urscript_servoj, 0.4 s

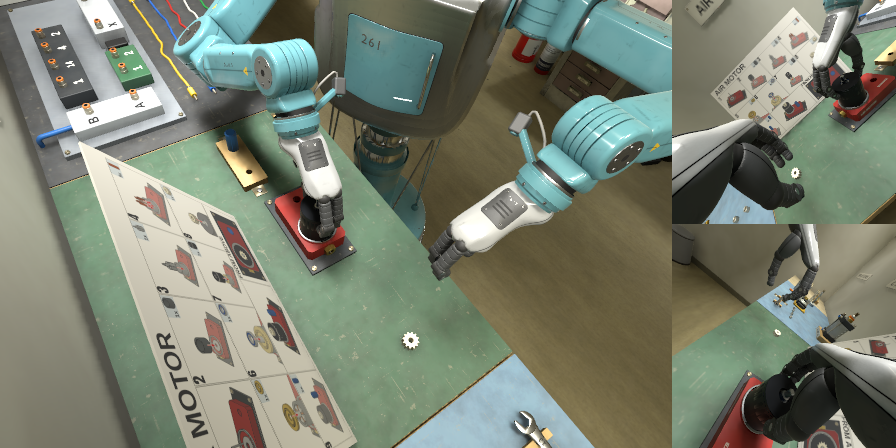R joints 75 13 -55 96 53 -83 18, 537 29 90, 0 0 -100, 66 75 0, 52, tips 9 12 124, 22 79 126, 4 79 125. L joints 112 61 -93 104 89 -59 12, 556 247 143, 1 0 -100, -83 55 0, 34, tips 15 -22 125, 24 -71 126, 6 -72 125. Torso joints 239. Base. Camera 879 171 621, -52 -17 -84, -42 91 8
servoj([1.3148, 0.2187, -0.9651, 1.6670, 0.9198, -1.4560, 0.3118]) # right
rq_move(117) # right
set_thumb([0.009, 0.012, 0.124]) # right
set_index([0.022, 0.079, 0.126]) # right
set_middle([0.004, 0.079, 0.125]) # right
servoj([1.9470, 1.0564, -1.6151, 1.8207, 1.5590, -1.0260, 0.2135]) # left
rq_move(164) # left
set_thumb([0.015, -0.022, 0.125]) # left
set_index([0.024, -0.071, 0.126]) # left
set_middle([0.006, -0.072, 0.125]) # left
set_torso([0.239])
set_base([0.000, 0.000, 0.0000])

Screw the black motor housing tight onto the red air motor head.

servoj([1.3195, 0.2213, -0.9633, 1.6529, 0.9526, -1.4438, 0.2596]) # right
rq_move(156) # right
set_thumb([0.021, 0.029, 0.122]) # right
set_index([0.020, 0.068, 0.124]) # right
set_middle([0.004, 0.072, 0.123]) # right
servoj([1.9476, 1.0578, -1.6149, 1.8225, 1.5587, -1.0261, 0.2139]) # left
set_thumb([0.015, -0.023, 0.125]) # left
set_base([0.000, 0.000, -0.0004])
